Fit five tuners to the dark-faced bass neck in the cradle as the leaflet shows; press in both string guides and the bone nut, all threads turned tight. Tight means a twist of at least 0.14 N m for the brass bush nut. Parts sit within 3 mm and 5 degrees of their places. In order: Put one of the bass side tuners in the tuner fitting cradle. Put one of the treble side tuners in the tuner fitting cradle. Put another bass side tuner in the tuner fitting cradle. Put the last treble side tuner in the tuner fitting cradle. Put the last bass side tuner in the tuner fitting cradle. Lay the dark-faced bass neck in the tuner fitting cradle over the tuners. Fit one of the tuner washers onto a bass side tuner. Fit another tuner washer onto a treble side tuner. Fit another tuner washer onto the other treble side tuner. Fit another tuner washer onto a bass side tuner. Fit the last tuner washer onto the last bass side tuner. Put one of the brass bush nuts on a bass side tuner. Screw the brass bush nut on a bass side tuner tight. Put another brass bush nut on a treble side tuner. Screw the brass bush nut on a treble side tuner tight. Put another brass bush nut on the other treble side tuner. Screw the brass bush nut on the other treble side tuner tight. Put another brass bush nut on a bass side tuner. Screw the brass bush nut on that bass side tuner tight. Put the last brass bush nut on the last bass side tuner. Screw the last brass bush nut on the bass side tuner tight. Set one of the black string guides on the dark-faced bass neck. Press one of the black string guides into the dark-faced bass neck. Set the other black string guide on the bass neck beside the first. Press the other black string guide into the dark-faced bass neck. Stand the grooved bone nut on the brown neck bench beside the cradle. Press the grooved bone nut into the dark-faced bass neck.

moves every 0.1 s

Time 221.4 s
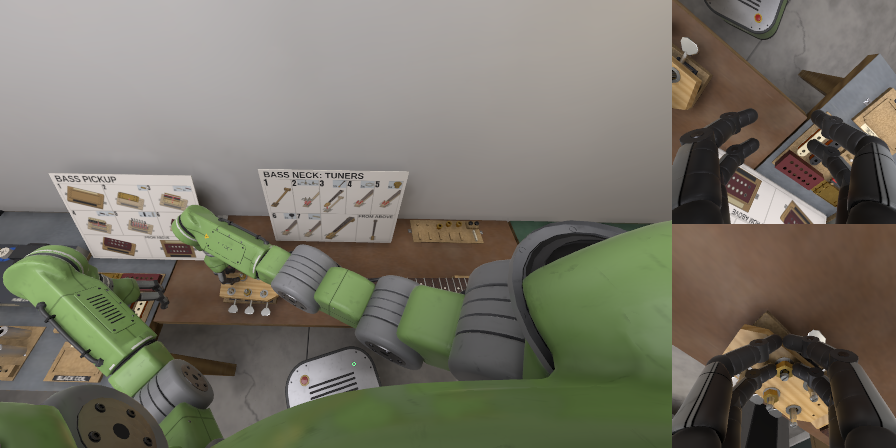C557 R420676322505600494575500566000t518491645i518507644m482516646r482485646e484602289 L374657288500600500422500437055t519536647i518464647m482464647r482535647e433613241 E484557

R510500503500557500500
R510500501500557500500
R510500499500556500500
R510500497501556500500
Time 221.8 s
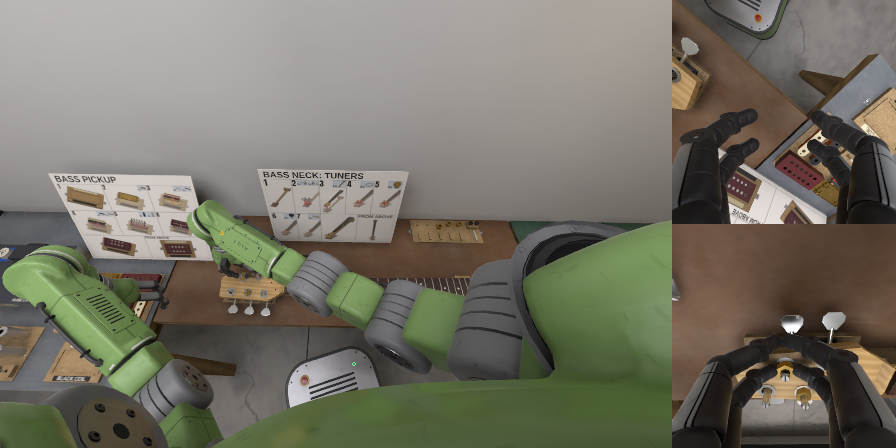C557 R424676323499600492599500489000t518491645i518507644m482516646r482485646e491609288 L374657288500600500422500437055t519536647i518464647m482464647r482535647e432613241 E484557

R509500496501553500500
R505499496500533500500
R502500498500512500500
R500500499500502500500
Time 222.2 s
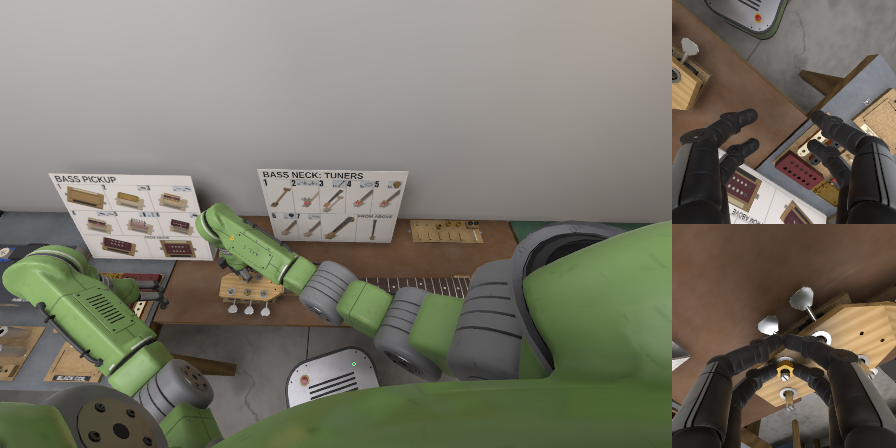C557 R426676322495600494582500442000t518491645i518507644m482516646r482485646e495614286 L374657288500600500422500437055t519536647i518464647m482464647r482535647e432613241 E484557

hold
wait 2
R500499499t500499500i500501500m500492498r500506498
R500498499t500496501i500505501m500496499r500502499
R500493499t500492501i500510502m500501500r500497500
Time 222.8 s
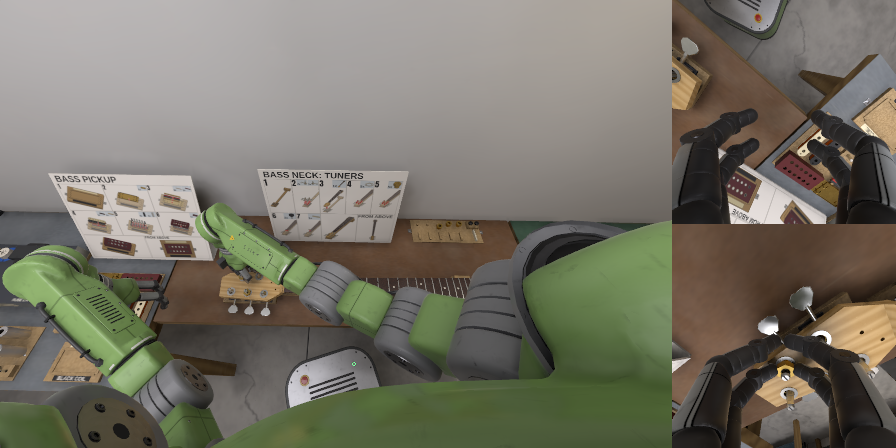C557 R426676322496600494581500442004t518489645i518509644m482517646r482485646e495614286 L374657288500600500422500437055t519536647i518464647m482464647r482535647e432613241 E484557

R500488499500498500500t500491502i500512503m500503500r500495501
R499485500500490500500t500493501i500509502r500495501
R498487500500480500500
R496491496499472501500r500499500
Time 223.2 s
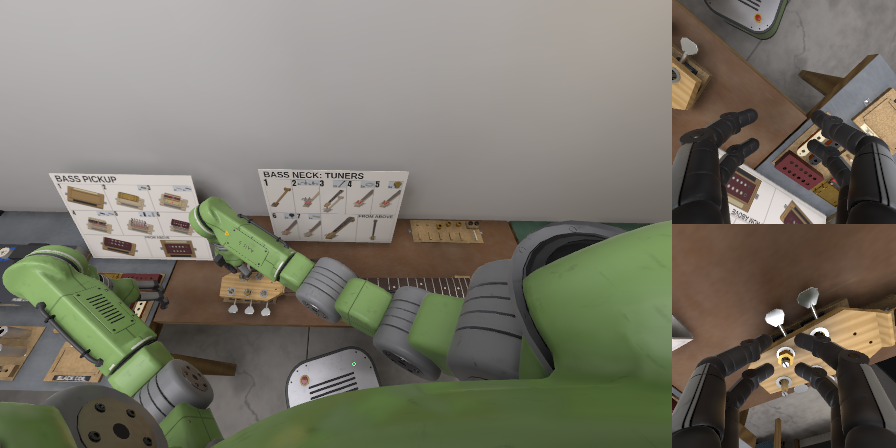C557 R425670322497600493591500459023t518480646i518519647m482520646r482480647e494611286 L374657288500600500422500437055t519536647i518464647m482464647r482535647e432613241 E484557

R495495491497466501500
R497498487497456500500
R500498486497447500500
R504497487496442500500
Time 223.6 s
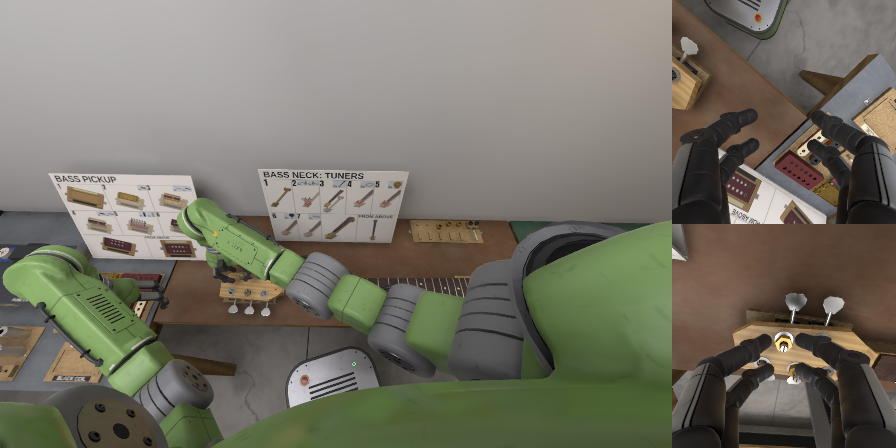C557 R424670317504599488597500526023t518480646i518520647m482520646r482481646e490606286 L374657288500600500422500437055t519536647i518464647m482464647r482535647e433613241 E484557

R508496490496441499500
R509497496497441498500
R507499503498441497500
R505504506498441497500
